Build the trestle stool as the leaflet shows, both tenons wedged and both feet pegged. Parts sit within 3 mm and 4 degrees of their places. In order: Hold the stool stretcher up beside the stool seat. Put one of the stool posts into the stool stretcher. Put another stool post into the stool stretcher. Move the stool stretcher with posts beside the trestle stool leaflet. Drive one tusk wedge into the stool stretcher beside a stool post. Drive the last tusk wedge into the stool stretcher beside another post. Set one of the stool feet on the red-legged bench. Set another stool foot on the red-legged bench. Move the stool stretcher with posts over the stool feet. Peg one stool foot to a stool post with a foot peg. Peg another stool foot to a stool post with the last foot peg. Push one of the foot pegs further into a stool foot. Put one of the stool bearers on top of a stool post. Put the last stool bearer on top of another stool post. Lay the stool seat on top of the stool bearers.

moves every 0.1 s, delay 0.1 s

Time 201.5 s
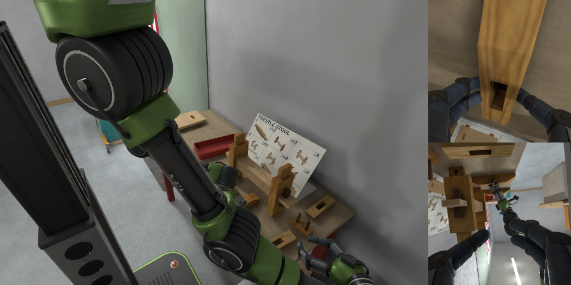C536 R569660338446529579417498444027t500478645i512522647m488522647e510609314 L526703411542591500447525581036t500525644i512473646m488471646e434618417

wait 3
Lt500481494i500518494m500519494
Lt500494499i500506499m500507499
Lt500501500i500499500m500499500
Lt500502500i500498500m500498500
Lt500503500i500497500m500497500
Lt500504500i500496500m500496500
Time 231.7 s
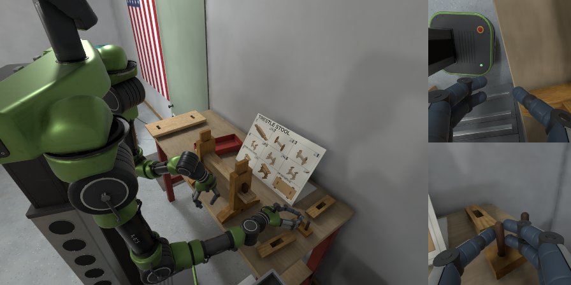C536 R586698391599514509509500400009t500487645i512513647m488513646e454673334 L490696407496600493598505521034t500526645i512475646m488476646e404673444

Rt500508497
Ri500494498
hold
hold
R499491500
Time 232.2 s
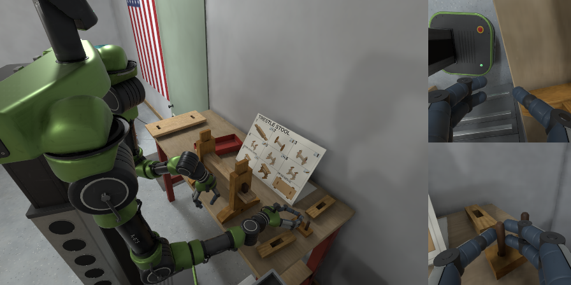C536 R586698391599514509509500400008t500489645i512513646m488513646e454673334 L490696407496600493598505521034t500526645i512475646m488476646e404673444

R499482499 L500499499501501499500
R499471496501500499500 L505496492503504496500
R499461492 L513492484507509492500
R500449485502501498500 L523488473513515487500
R500439478503502497500 L532484465517520481500
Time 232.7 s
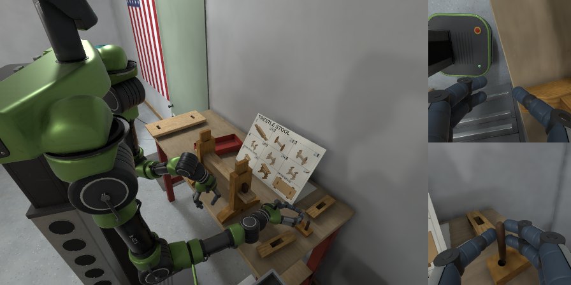C536 R585689389599513509509501400008t500489645i512513646m488513646e452674333 L492695405501600497599499516034t500526645i512475646m488476646e407673444

R500433471504502495500 L539482459521524477500
R499430467505502495500 L544481457523526474500
R499429463505503494500 L548482458524526472500
R499429461505503494500 L552483460525525471500
R499432458506503493500 L556486463526524470500
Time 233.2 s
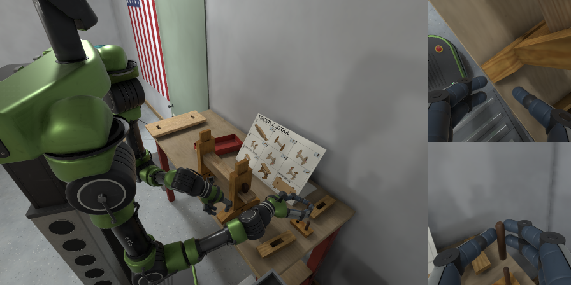C536 R585663378600507507506506400008t500489645i512513646m488513646e449674332 L509688389536591519593468479034t500526645i512475646m488475646e416674438

R499435454506503493500 L559488465527523470500
R499441448507504492500 L564491468529522470500
R499447443508504491500 L569494471531520471500
R499460439509504490500 L573500475534517474500
R500473439509504490500 L577506480536515477500
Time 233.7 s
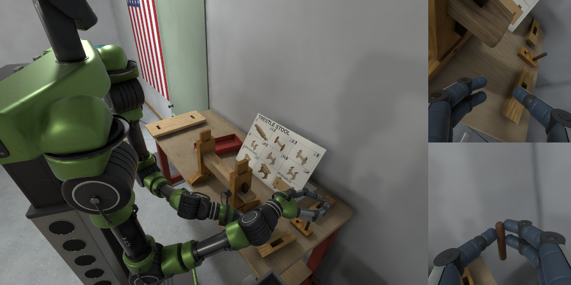C536 R585639358600496502503514401008t500489645i512513646m488513646e449674331 L535683376574559532564452440034t500526645i512475646m488475646e425673429

R499487447507504491500 L580513486538511482500
R499496459506504493500 L580520492538508488500
R499500475 L575527500537504494500
R499500487 L568531508534501500500
L554529512528499503500
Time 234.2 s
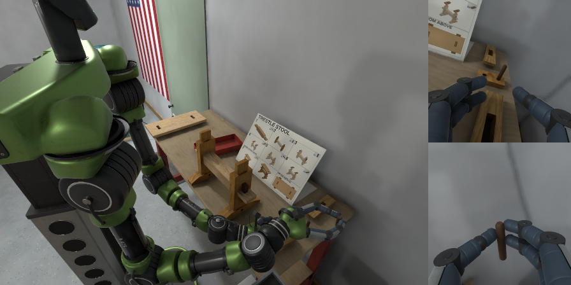C536 R584635340599487498501522403008t500489645i512513646m488513646e448674330 L566689370588522543547478415034t500526645i512475646m488475646e445667415

L540524513521499505500
Rt500506498i500493497m500493497 L524516511513499504500
hold
hold
hold
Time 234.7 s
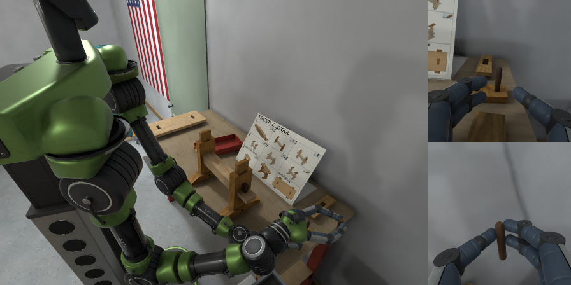C536 R585635339599486497500523403008t500488645i512513646m488513646e447674330 L579696373587514548548500412034t500526645i512475646m488475646e455662410

hold
L499499501
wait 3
R499499502
hold
hold
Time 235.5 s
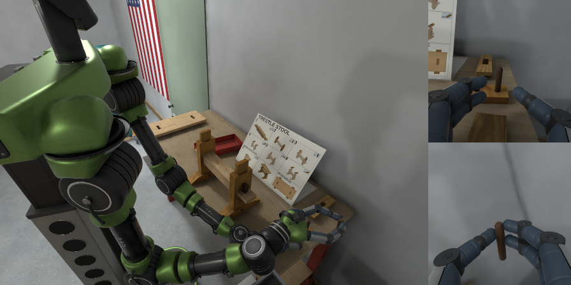C536 R584635339599486497500523403007t500488645i512513646m488513646e447674330 L579696373587514548548500412034t500526645i512475646m488475646e455662410

hold
hold
L509501507t500499500
L518502513t500492498i500506499m500505499
L526503517t500497500i500503500m500503500
L527503517t500493498i500505499m500505499
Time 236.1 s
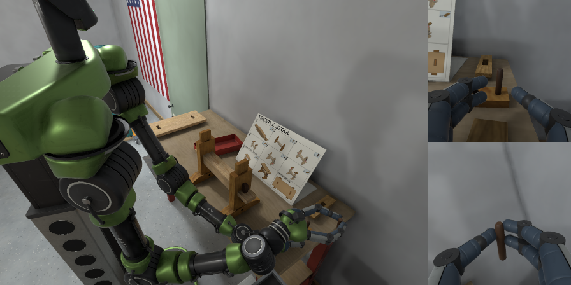C536 R585635340599486497500523403007t500488645i512513646m488513646e447674330 L582697375587514548548500413029t500523645i512477646m488477646e457661410

L525503516t500485495i500512497m500513497
L521502514t500497500i500502500m500502500
Rt500507497i500495498m500494498 L514501510t500492497i500507498m500507498
Lt500509503i500494502m500494502
hold
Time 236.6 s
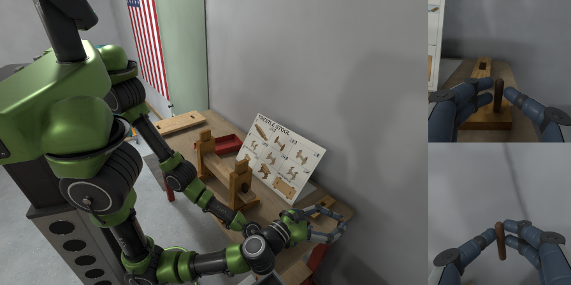C536 R585635340599486497500523403007t500488645i512513646m488513646e447674330 L591698380587514548548500413012t500513642i512485645m488485645e466655409

hold
hold
Lt500502501
hold
hold
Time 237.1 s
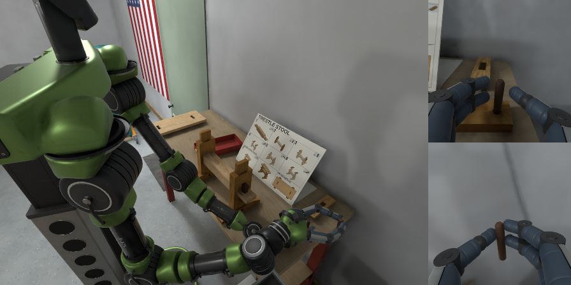C536 R585635340599486497500523403008t500488645i512513646m488513646e447674330 L592698381587514548548500412025t500522645i512479646m488480646e467655409

L498498501500499499500
hold
hold
L499498501500500500500
hold
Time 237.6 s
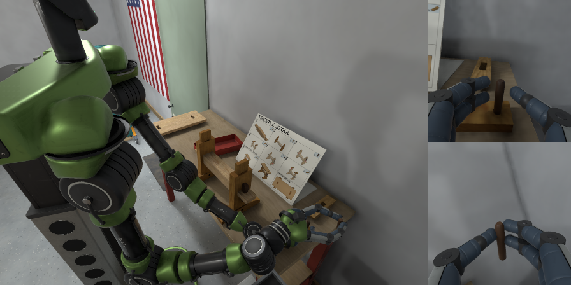C536 R585635340599486497500523403008t500488645i512513646m488513646e447674330 L592698381586513549549500413026t500522646i512479646m488480646e467655408

hold
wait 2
Lt500495500i500505500m500505500
hold
Lt500495500
Lt500495500i500505500m500505500
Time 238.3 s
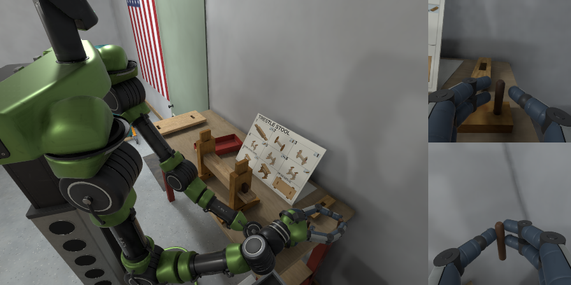C536 R585635340599486497500523403008t500488645i512513646m488513646e447674330 L592698381586514548549500413020t500519646i512482647m488482646e467655409

Lt500495500i500505500m500505500
Lt500495500i500505500
Lt500495500i500505500m500505500
Lt500499500i500502500m500501500
Lt500496498i500502499m500503499
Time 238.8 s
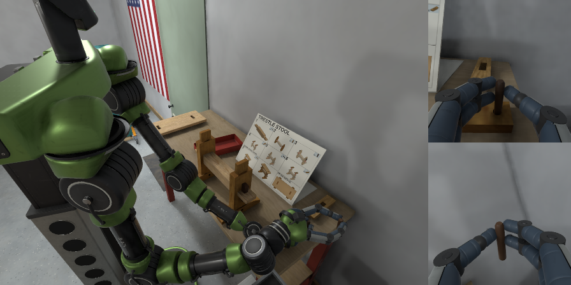C536 R585635340599486497500523403008t500488645i512513646m488513646e447674330 L592698381586514548549500413009t500514646i512487647m488488647e467655409

Lt500493497i500504498m500505498
Lt500490496i500506497m500507497
Lt500491496
Li500507497m500507497
hold
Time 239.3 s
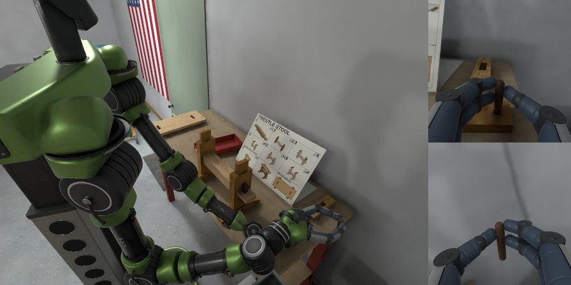C536 R585635340599486497500523403008t500488645i512513646m488513646e447674330 L592698381586514548549500413007t500512645i512488646m488488647e467655409

Lt500492497m500508497
hold
hold
L499491501
L497482500499500500500
L490473497496500499500
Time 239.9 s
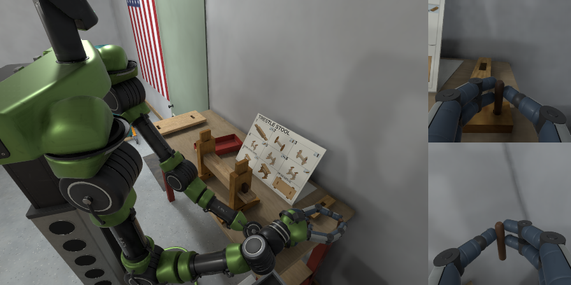C536 R585635340599486497500523403008t500488645i512513646m488513646e447674330 L592697381586514549549500413007t500512645i512488646m488488647e466656409

L479469493490501497500
L462466486482501495500
L446465481474502493500
L434466478468502493500
L427469479464502493500
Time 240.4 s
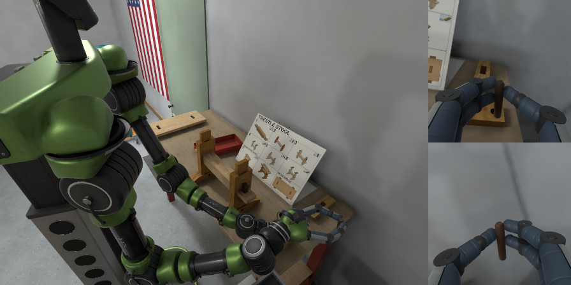C536 R585635340599486497500523403008t500488645i512513646m488513646e447674330 L583687377587519545548484414007t500512645i512488646m488488647e454663413

L422474482462501495500
R499498501 L419479486461500497500
R501494504505499502500 L418487491462500500500
R504489507510498506500 L417495496464499503500
R508484512518496510500 L417503503467497505500
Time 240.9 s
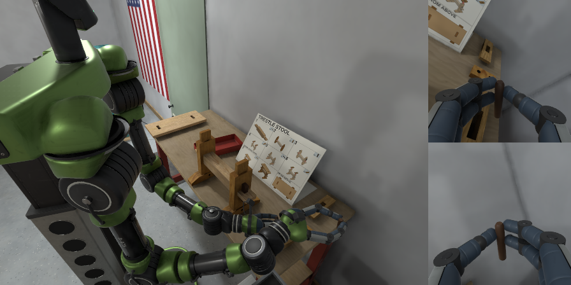C536 R585634340599487497500524403008t500488645i512513646m488513646e448674330 L553678371589535530545443432007t500512645i512488646m488488647e431672424

R511481516524494514500 L418510509470495507500
R514481518530493516500 L421516517474492509500
R516483520533492518500 L424519524477490510500
R517488521536492519500 L427520533480487511500
R517494521536491519500 L430519540482484511500
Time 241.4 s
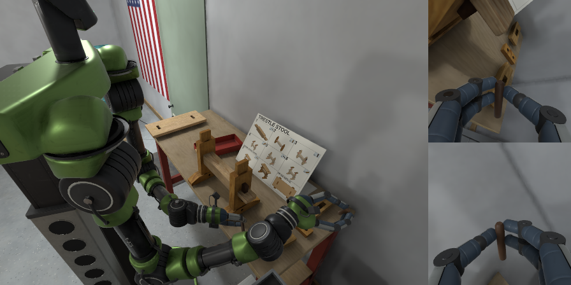C536 R591628346600506504500558418008t500488645i512513646m488513646e459673330 L519683376581556517558426464007t500512645i512488646m488488647e412674445

R516501520534492518500 L434517547483480510500
R515506519532492517500 L439514553484476509500
R512508515526494514500 L445511560482472508500
R509508511520496511500 L451508565481469506500
L462507566480467503500
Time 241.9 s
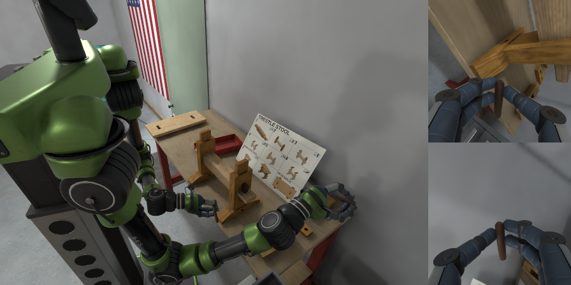C536 R597630353596521519492585448008t500488645i512513646m488513646e465672331 L497689394569569522572430495007t500512645i512488646m488488647e406671459

R502502504506499503500 L472505564480467500500
L482504554483471498500
L489503542487478498500
L494502527492486498500
L497501514496492499500
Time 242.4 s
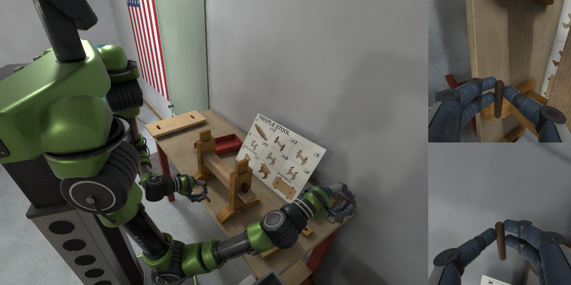C536 R598631355594524524488590457008t500488645i512513646m488513646e466672331 L486691417557578527567437540007t500512645i512488646m488488647e399667469

hold
hold
hold
L499499500
hold
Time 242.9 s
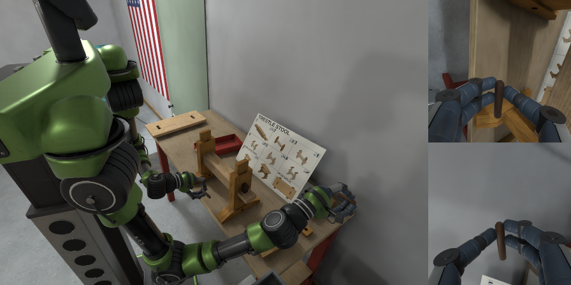C536 R598631355594524524488590457008t500488645i512513646m488513646e466672331 L486691421556578528563438547007t500512645i512488646m488488647e397666469

hold
R498499499
L500500499
R499500498
R499500499
L499500500
Lt500493498m500509497
hold
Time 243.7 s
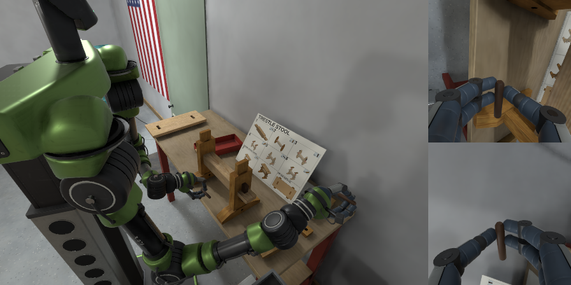C536 R598631354594524524488590457008t500488645i512513646m488513646e466672331 L486691421556578528563438547007t500512645i512488646m488488647e397666469

hold
B499503500
B496513500
B491527500
B486540500
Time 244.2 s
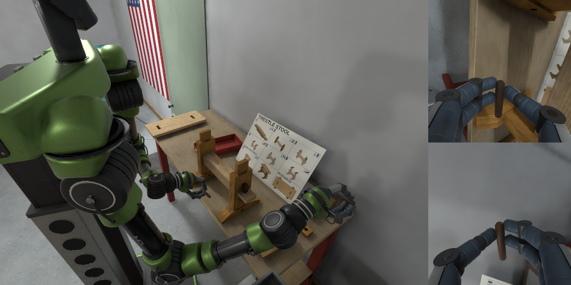C536 R598632355594524524488590457008t500488645i512513646m488513646e465672333 L485692422555578529563438546007t500513646i512488646m488489646e396666471

B483549500
B481554500
B481555500
B483552501
B485545501
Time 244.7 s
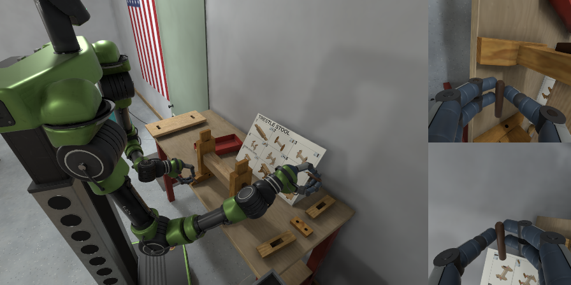C536 R579631382594524524488589457008t500488645i512513646m488513646e446672361 L467691449556578528563438547007t500513646i512488646m488489646e377666499

B488534500
B493520500
hold
hold
hold
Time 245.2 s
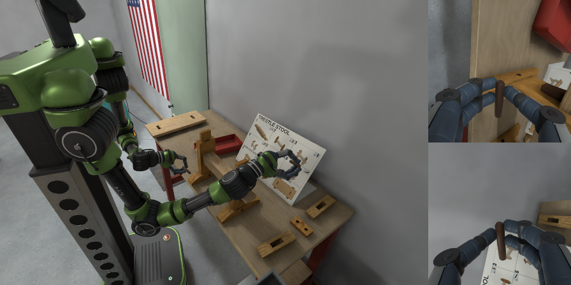C536 R572631394594524524488589457008t500488645i512513646m488513646e441672370 L460691460556578528563438547007t500513646i512488646m488489646e371666507

hold
hold
hold
hold
hold
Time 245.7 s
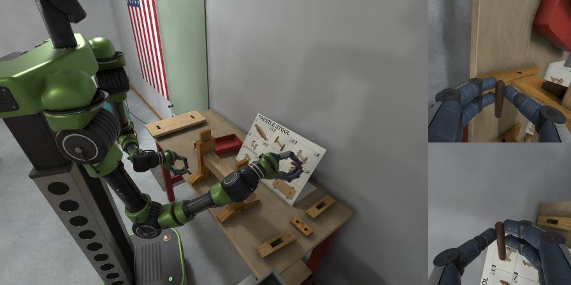C536 R573631393594524524488590457008t500488645i512513646m488513646e441672369 L460691459556578528563438547007t500513646i512488646m488489646e371666507

hold
hold
hold
hold
R502504500502501505500 L494493509
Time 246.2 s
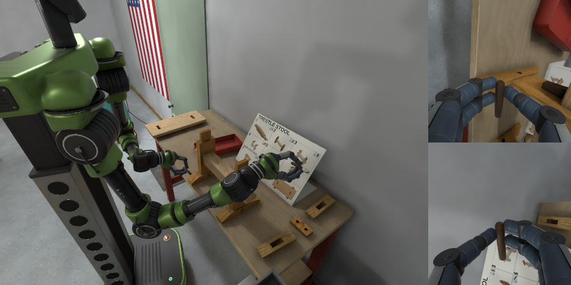C536 R573631393594524524488590457008t500488645i512513646m488513646e441672369 L460691459555578528563438547007t500513646i512488646m488489646e371666507

R504512498504502511500 L491488519500501499500
R497529493506502516500 L491491539500502499500t500492497i500506499
R487545488507501518500 L495499554500504498500
R479552485506500517500 L502510558500505497500
R476550485505499515500 L507518552499506497500
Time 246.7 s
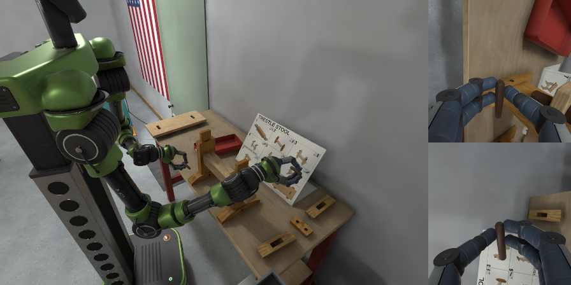C536 R573639391590535524475589462008t500488645i512513646m488513646e440672369 L459689469556578527564438546007t500513646i512488647m488489646e362661512

R476548485503498513500 L512524544499506497500
R473553485503497513500 L520528534499507497500
R469561484503495514500 L528530524499508496500
R463567485503494515500 L530527513
R460569486503492516500 L527522504
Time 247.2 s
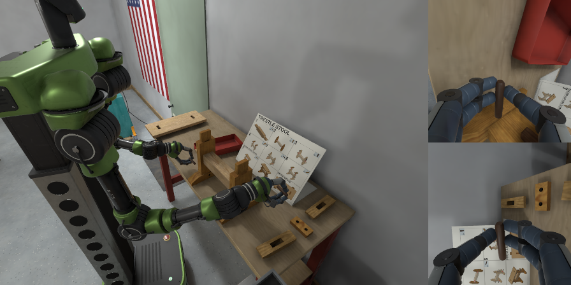C536 R561663385580552530458585467008t500488645i512513646m488513646e425674368 L467699486562576521565436540007t500513646i512488647m488489646e339657488

R458570489502490518500 L523517499
R457569493502489519500 L519514496
R458566501501486521500 L514509496500501499500
R460560508501485523500
R469549515500487519500
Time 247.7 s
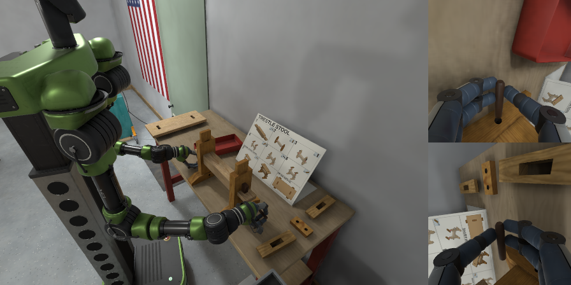C536 R546688383563566541445575463008t500488645i512513646m488513646e417674369 L475705486563575519565435539007t500513646i512488647m488489646e345661485

R479537520500491514500
R489526521
R495518520 L499500500
R498511514
hold
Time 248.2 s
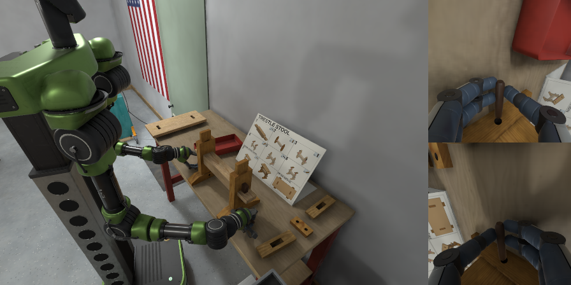C536 R538704391544575548437565457008t500488645i512513646m488513646e416674369 L476706485564575519565435539007t500513646i512488647m488489646e345661485

R499502504500499500500
hold
hold
R500499500
hold
hold
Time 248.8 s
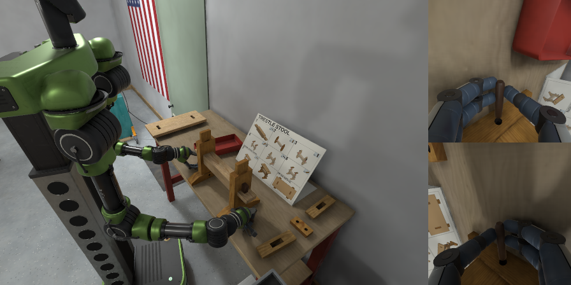C536 R538705393544575549437565456008t500488645i512513646m488513646e417674369 L476706485564575519565435539007t500513646i512488647m488489646e345661485

hold
hold
R500499500
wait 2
L504500496501500501500
Ri500495499m500493497 L508500493502500502500i500506497m500507497
L509500491
L507500492
